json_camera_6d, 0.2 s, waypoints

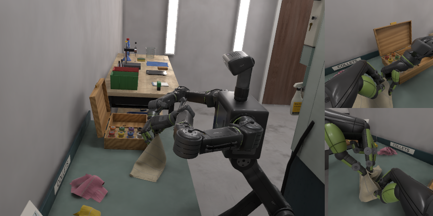R -40 186 1508, 36 92 -14, -77 21 -60, 0, tips 14 38 125, 25 48 125, 6 50 126, -10 43 56, -22 42 51. L -28 112 1458, -17 64 75, 97 24 2, 0, tips 15 -32 124, 23 -46 124, 6 -45 125, -10 -43 56, -22 -41 51. Base. Camera 792, 7 -94 -35
{"right": {"position": [-0.040, 0.186, 1.508], "rotation": [0.529, -0.324, -0.784, -0.769, 0.209, -0.605], "gripper": 0.000, "thumb": [0.014, 0.038, 0.125], "index": [0.025, 0.048, 0.125], "middle": [0.006, 0.050, 0.126], "ring": [-0.010, 0.043, 0.056], "little": [-0.022, 0.042, 0.051]}, "left": {"position": [-0.028, 0.112, 1.458], "rotation": [0.167, -0.733, 0.660, 0.971, 0.237, 0.017], "gripper": 0.000, "thumb": [0.015, -0.032, 0.124], "index": [0.023, -0.046, 0.124], "middle": [0.006, -0.045, 0.125], "ring": [-0.010, -0.043, 0.056], "little": [-0.022, -0.041, 0.051]}, "base": [0.000, 0.000, 0.000]}

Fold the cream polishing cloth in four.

{"right": {"position": [-0.039, 0.174, 1.510], "rotation": [0.538, -0.303, -0.787, -0.771, 0.199, -0.604], "gripper": 0.000, "thumb": [0.019, 0.072, 0.108], "index": [0.018, 0.032, 0.117], "middle": [0.005, 0.034, 0.116], "ring": [-0.010, 0.043, 0.055], "little": [-0.021, 0.042, 0.051]}, "left": {"position": [-0.027, 0.100, 1.452], "rotation": [0.182, -0.723, 0.667, 0.969, 0.249, 0.006], "gripper": 0.000, "thumb": [0.019, -0.064, 0.110], "index": [0.018, -0.032, 0.117], "middle": [0.005, -0.032, 0.116], "ring": [-0.010, -0.044, 0.055], "little": [-0.022, -0.041, 0.051]}, "base": [0.000, 0.000, 0.000]}
